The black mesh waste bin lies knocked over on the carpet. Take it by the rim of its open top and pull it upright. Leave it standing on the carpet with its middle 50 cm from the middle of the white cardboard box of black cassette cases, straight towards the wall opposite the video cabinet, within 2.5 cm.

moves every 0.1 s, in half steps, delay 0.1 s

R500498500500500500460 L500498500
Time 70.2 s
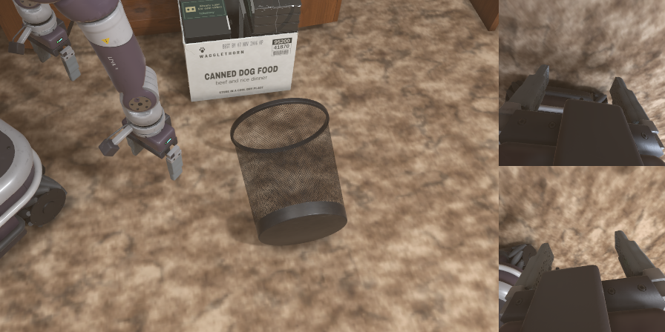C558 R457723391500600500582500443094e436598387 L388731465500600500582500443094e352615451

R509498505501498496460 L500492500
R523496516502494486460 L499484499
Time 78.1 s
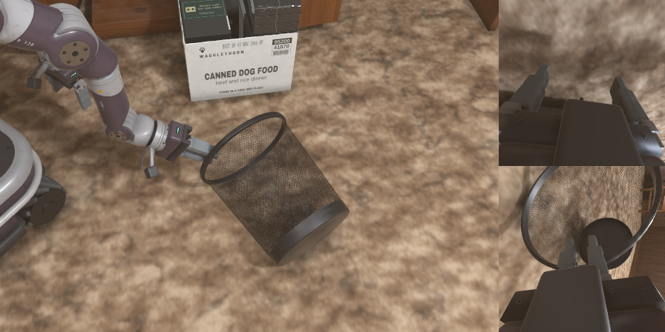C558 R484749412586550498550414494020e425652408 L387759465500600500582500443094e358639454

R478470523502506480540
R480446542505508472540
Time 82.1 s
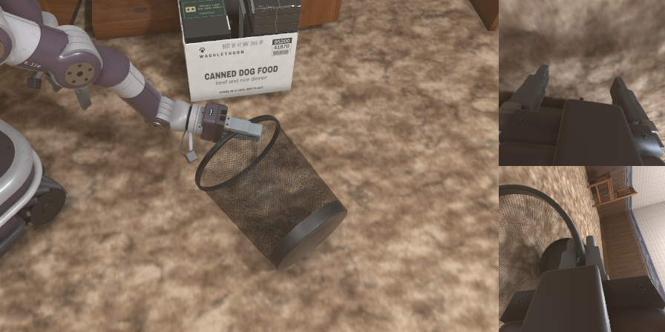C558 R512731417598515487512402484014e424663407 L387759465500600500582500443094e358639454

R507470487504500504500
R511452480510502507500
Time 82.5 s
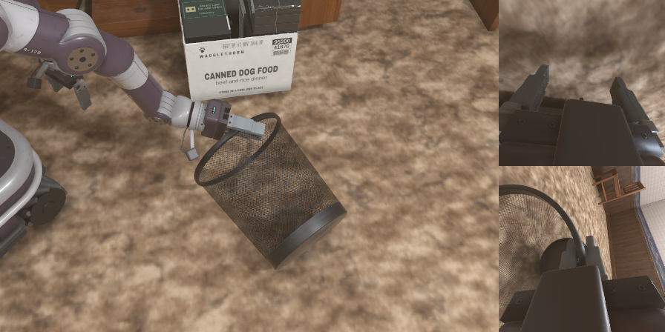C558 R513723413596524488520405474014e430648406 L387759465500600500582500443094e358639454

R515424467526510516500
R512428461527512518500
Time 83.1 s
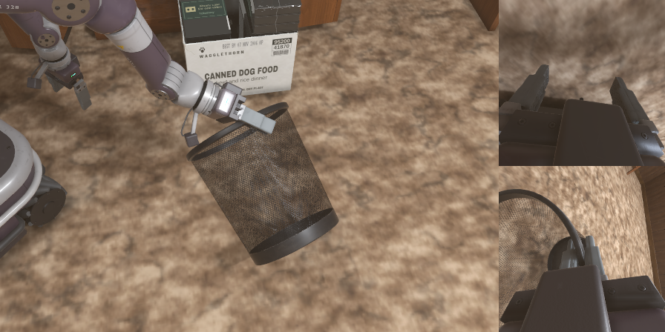C558 R516706402586548485532425442013e435617399 L387759465500600500582500443094e359639454

R500474465527520509500
R499484466527520512500
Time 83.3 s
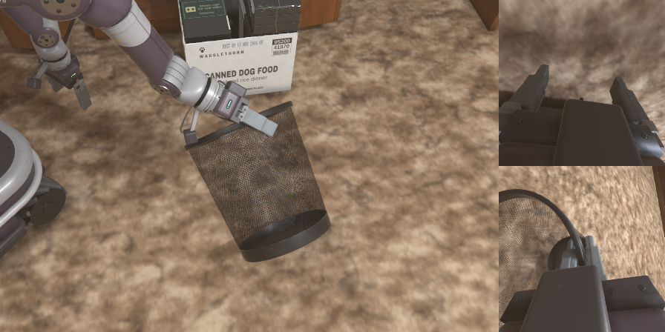C558 R516703398583554485531434432013e434613396 L387759465500600500582500443094e359639454

R499492469527520512500
R499498469529520511500
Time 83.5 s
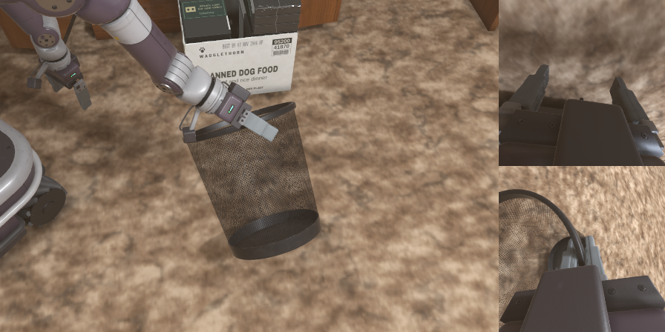C558 R516703395578560485529443423013e435610393 L387759465500600500582500443094e359639454

R498502470527520509500
R499506472529520508500
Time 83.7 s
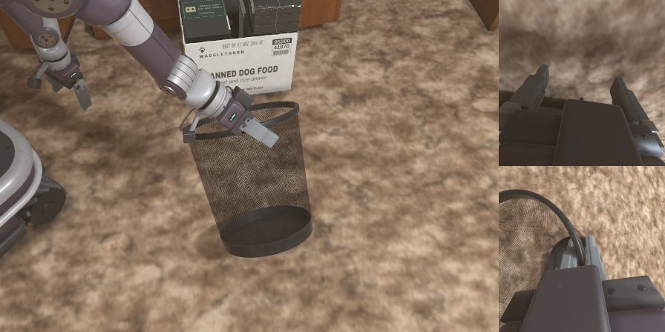C558 R516704392575565486525454415013e435608390 L387759465500600500582500443094e359639454

R498512473529520508500
R498516473530520509500
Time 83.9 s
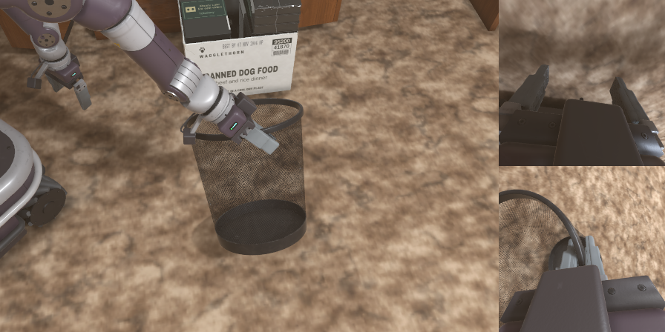C558 R516705389572569489520465409013e436609387 L387759465500600500582500443094e359639454

R498518473531518508500
R499520475531518505500
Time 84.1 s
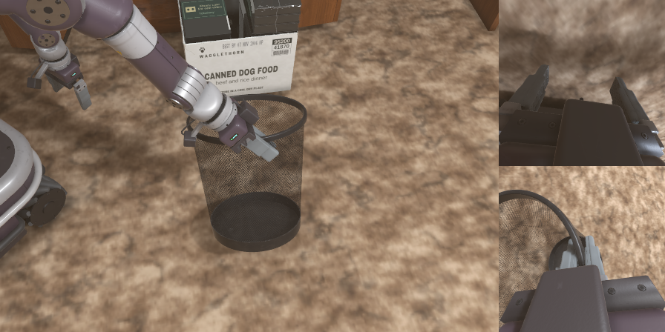C558 R517708386569572492514477404013e436610384 L387759465500600500582500443094e359639454

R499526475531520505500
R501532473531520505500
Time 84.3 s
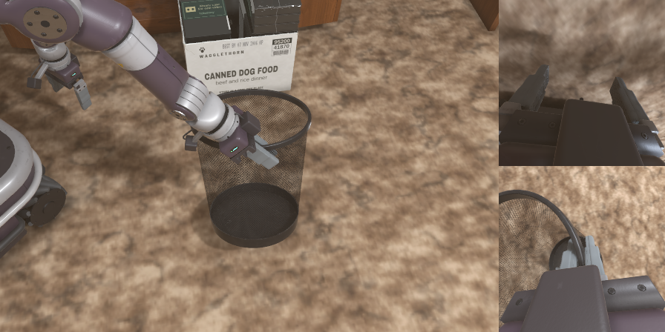C558 R517711384567574496507489401013e435613381 L387759465500600500582500443094e359639454

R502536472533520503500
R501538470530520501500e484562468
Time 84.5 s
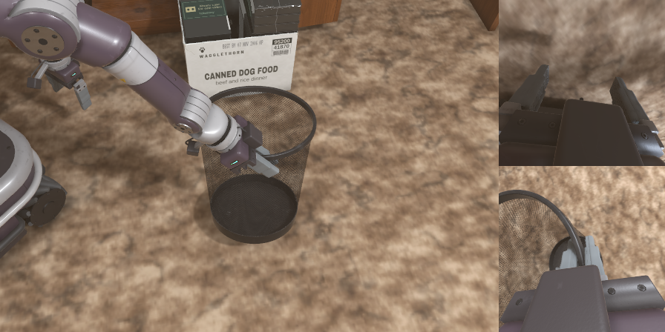C558 R518715381566575501501501400009e433620377 L387759465500600500582500443094e359639454

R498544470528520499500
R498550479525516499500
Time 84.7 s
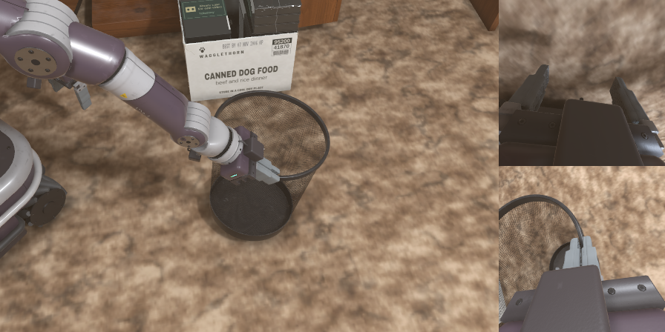C558 R517720378566575504493510401006e433625374 L387759465500600500582500443094e359639454

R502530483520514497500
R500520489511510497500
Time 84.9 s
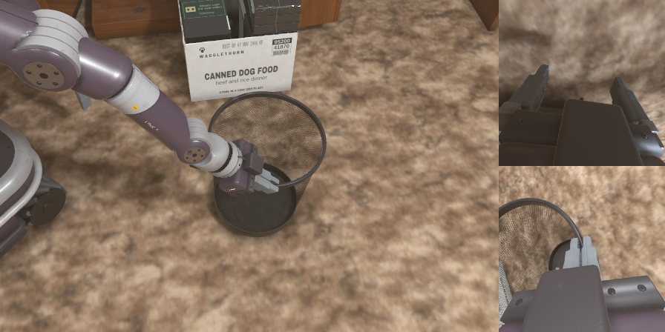C558 R518723376567574506489518402006e435626372 L387759465500600500582500443094e359639454

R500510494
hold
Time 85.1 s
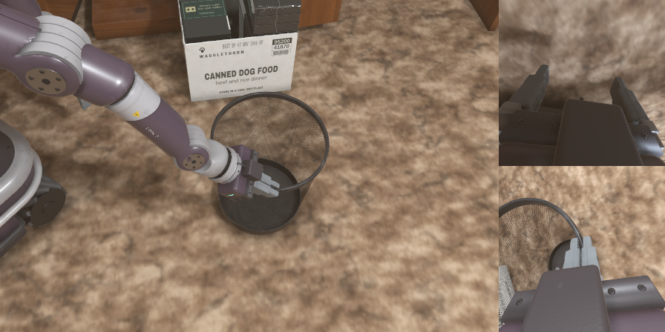C558 R518724375568573507487520403006e435627372 L387759465500600500582500443094e359639454

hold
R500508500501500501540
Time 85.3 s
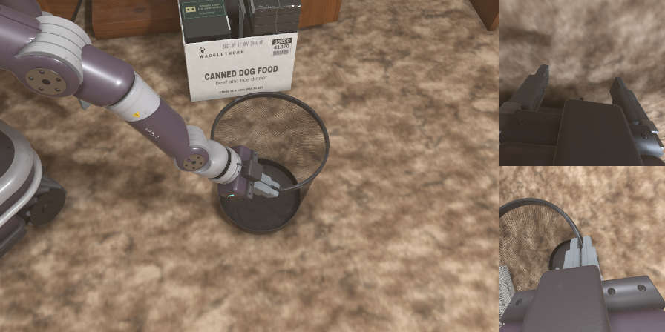C558 R518724375568573506487520403006e435627372 L387759465500600500582500443094e359639454

R500508500501500501540
R499508501501500501540
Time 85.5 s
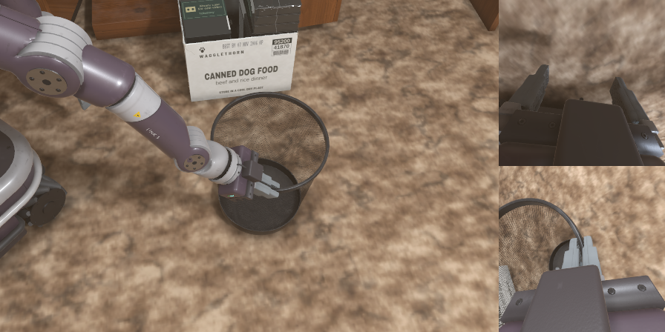C558 R518725375567574507487521403039e436628372 L387759465500600500582500443094e359639454

R501494501500500500511
hold
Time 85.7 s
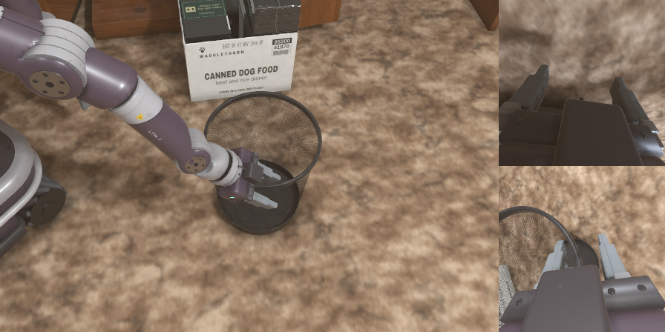C558 R518725375567574507487521403050e436628372 L388759465500600500582500443094e359639454

hold
R496506502496500499500
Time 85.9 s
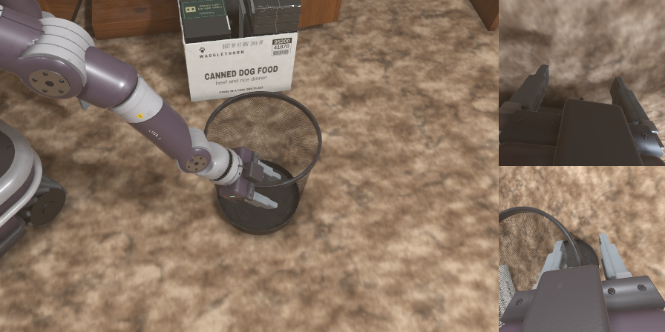C558 R518725375567574507487521403050e436628372 L387759465500600500582500443094e359639454

R492520506490498496500
R489530509487496496500
